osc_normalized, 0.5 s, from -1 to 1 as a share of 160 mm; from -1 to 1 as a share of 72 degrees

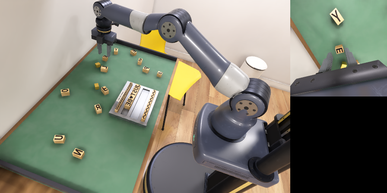R 707 -194 55, 0 0 -100, -100 5 0, 38. Base. Camera 351 536 627, 9 -68 -73, -94 -29 15

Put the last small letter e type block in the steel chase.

[-0.024, -0.002, -0.136, 0.006, 0.000, -0.007, 0.74, 0.000, 0.000, 0.000]
